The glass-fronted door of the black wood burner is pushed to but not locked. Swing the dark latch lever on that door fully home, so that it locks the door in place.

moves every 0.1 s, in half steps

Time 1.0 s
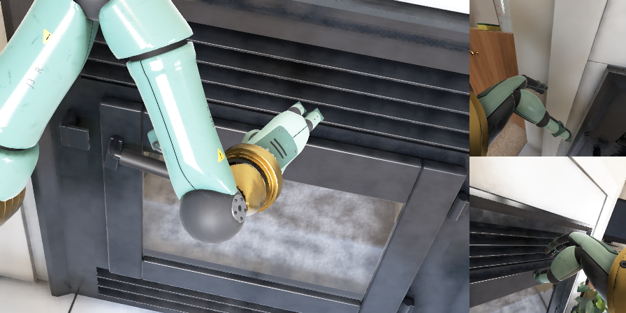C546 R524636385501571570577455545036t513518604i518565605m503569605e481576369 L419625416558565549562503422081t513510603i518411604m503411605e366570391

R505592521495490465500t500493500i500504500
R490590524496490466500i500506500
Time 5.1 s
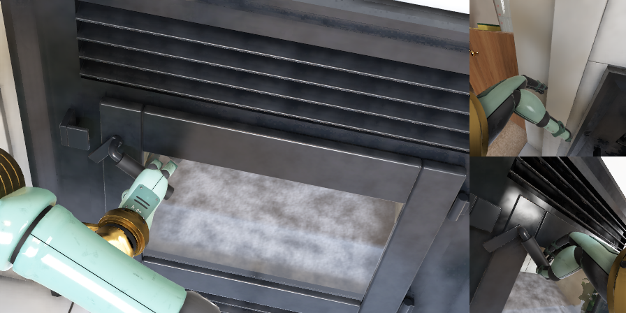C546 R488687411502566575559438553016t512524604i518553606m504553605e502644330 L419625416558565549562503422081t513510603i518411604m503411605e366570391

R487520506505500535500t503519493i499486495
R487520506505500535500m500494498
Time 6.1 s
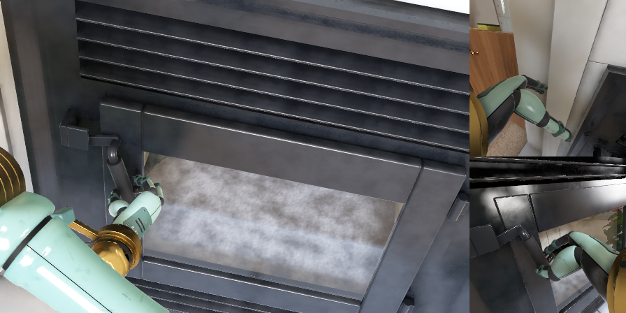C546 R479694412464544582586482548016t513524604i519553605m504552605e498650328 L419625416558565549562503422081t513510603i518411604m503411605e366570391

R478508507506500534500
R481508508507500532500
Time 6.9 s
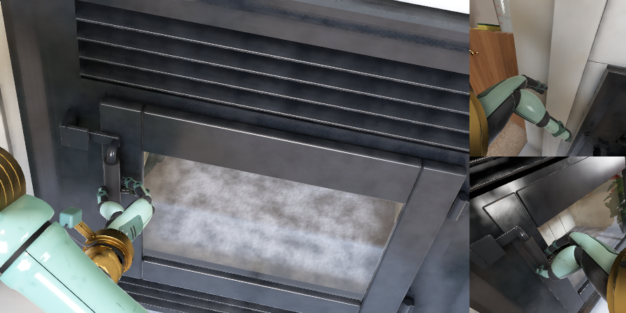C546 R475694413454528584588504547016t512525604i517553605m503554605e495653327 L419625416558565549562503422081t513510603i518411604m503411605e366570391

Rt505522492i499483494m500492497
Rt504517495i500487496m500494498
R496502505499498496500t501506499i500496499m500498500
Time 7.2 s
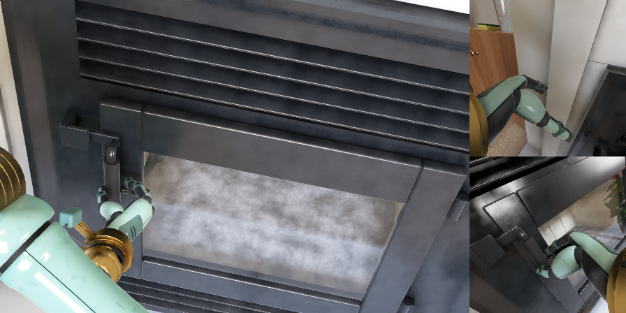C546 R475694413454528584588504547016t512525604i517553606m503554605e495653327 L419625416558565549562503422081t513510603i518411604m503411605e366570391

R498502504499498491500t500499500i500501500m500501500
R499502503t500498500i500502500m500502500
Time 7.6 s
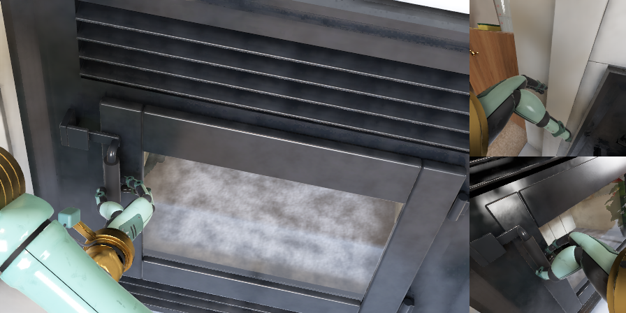C546 R476694413455531584588501548022t512522604i518557606m503557605e496653328 L419625416558565549562503422081t513510603i518411604m503411605e366570391

R504496492t501488500i500511500m500511500
R509494482t501482500i500518499m500516500
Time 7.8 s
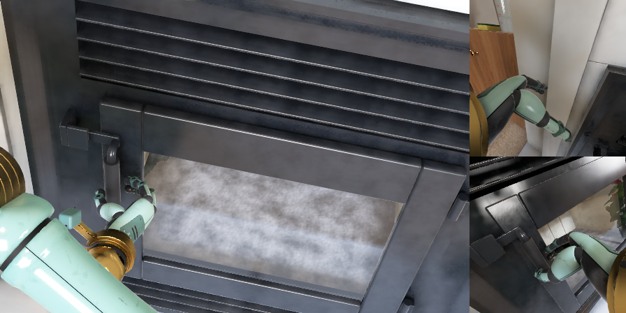C546 R476694412455531584588501547030t512518604i518560606m503560605e496651327 L419625416558565549562503422081t513510603i518411604m503411605e366570391

R514492471499502496500t501476500i500523499m501522500
R514484457499500491500t501478499i500522499m501522500
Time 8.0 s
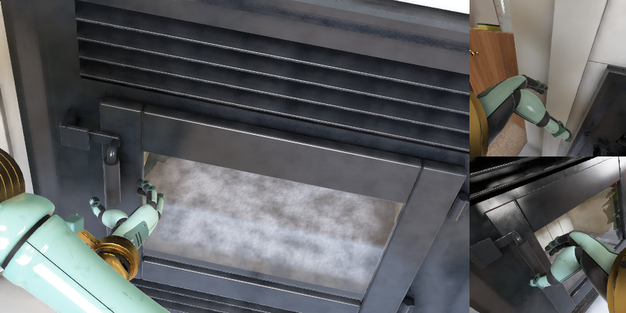C546 R478692407456532584588499547065t513500605i518579605m503577606e498648326 L419625416558565549562503422081t513510603i518411604m503411605e366570391

R514478442498500487500t500485498m500517499
R508472434497500478500i500506499
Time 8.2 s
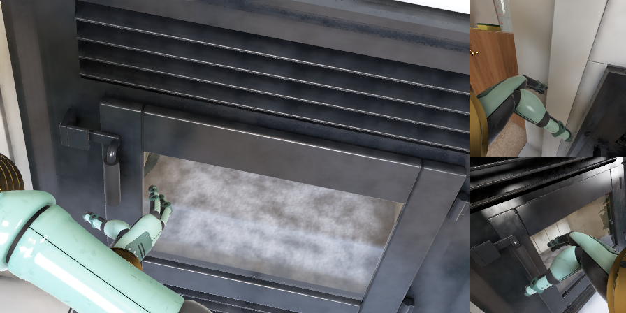C546 R480689400458536583588494547081t513491604i518588604m503588605e501641326 L419625416558565549562503422081t513510603i518411604m503411605e366570391

R503470430495500472500m500503500
R496472437495500467500t500499500
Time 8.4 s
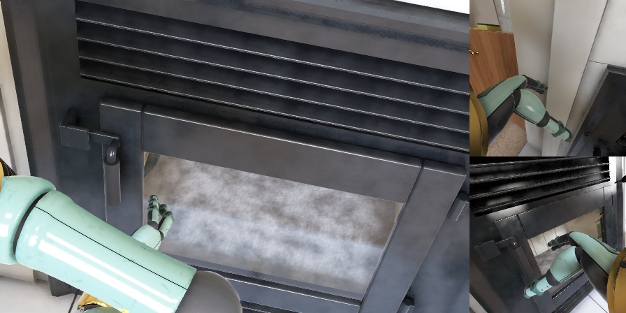C546 R480687394461541583587488547081t513490603i518589604m503590605e505633329 L419625416558565549562503422081t513510603i518411604m503411605e366570391

R490474446495500467500
R490480461496500473500
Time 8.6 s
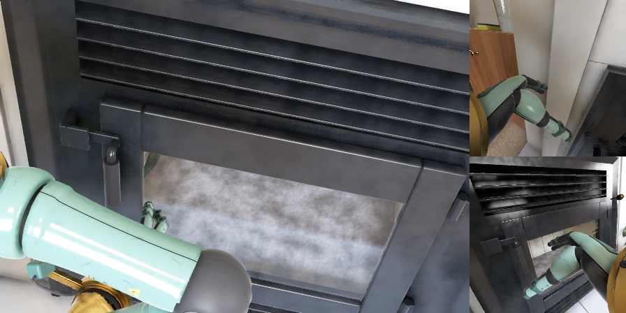C546 R479683386467548581584476548081t513489603i518589604m503589605e507630333 L419625416558565549562503422081t513510603i518411604m503411605e366570391

R492488474496500481500
R497496488
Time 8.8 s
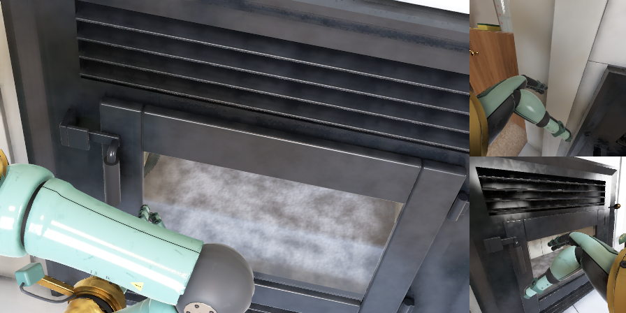C546 R479682384470551581583473548081t513489603i518589604m504589606e507629334 L419625416558565549562503422081t513510603i518411604m503411605e366570391

R498500497501500497500
R498502501
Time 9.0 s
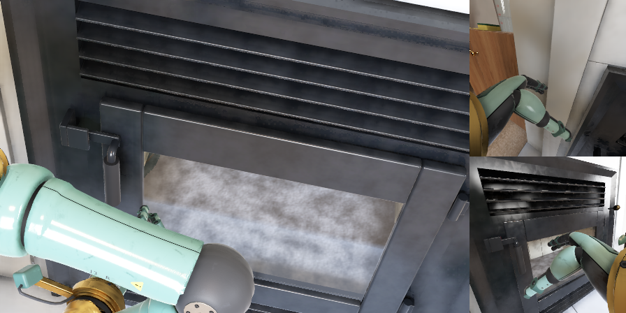C546 R479682384471551581583472548081t513489603i518589604m504589606e507629334 L419625416558565549562503422081t513510603i518411604m503411605e366570391

hold
hold
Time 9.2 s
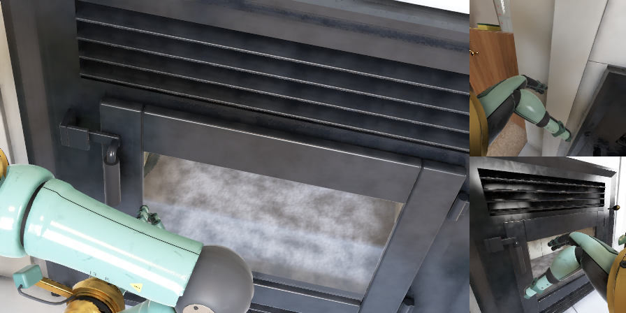C546 R479682384471551581583472548081t513489603i518589604m504589606e507629333 L419625416558565549562503422081t513510603i518411604m503411605e366570391

hold
hold
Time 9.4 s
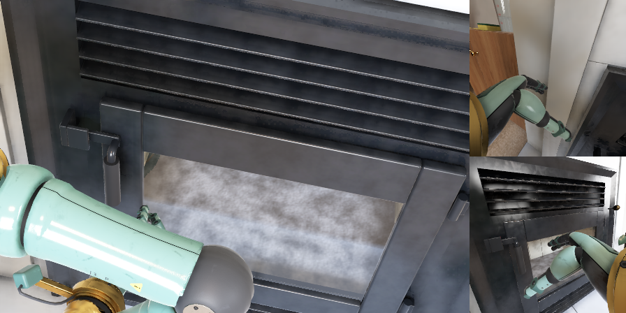C546 R479682384471551581583472548081t513489603i518589604m504589606e507629333 L419625416558565549562503422081t513510603i518411604m503411605e366570391

hold
hold
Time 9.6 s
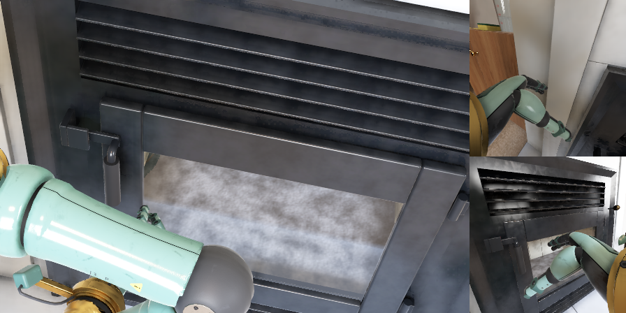C546 R479682384471551581583472548081t513489603i518589604m504589606e507629333 L419625416558565549562503422081t513510603i518411604m503411605e366570391

hold
hold
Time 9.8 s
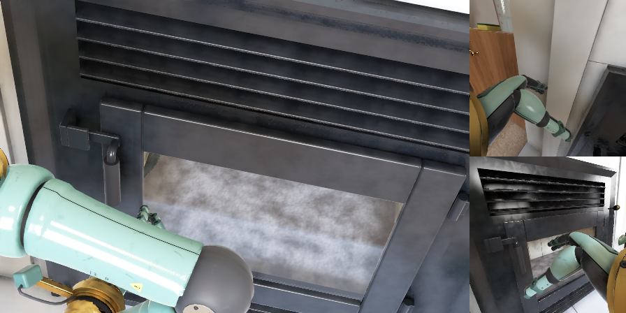C546 R479682384471551581583472548081t513489603i518589604m504589606e507629333 L419625416558565549562503422081t513510603i518411604m503411605e366570391

done
